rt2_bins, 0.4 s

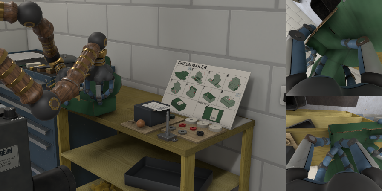R 744 -87 84, 13 16 -98, 64 74 21, 28, tips 0 -28 177, 13 0 172, 1 20 175, 0 6 168. L 759 108 49, 12 -74 -66, -11 65 -75, 74, tips 0 43 179, 92 8 181, 0 -50 179, -58 -19 181. Base. Camera -243 -1490 573, 64 72 -27, 75 -67 0

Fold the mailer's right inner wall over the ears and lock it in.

0 133 79 175 199 112 138 255 128 133 125 120 128 121 128 120 121 137 128 119 128 128 128 128 128 128 154 128 123 126 134 121 127 128 128 128 128 128 128 128 128 128
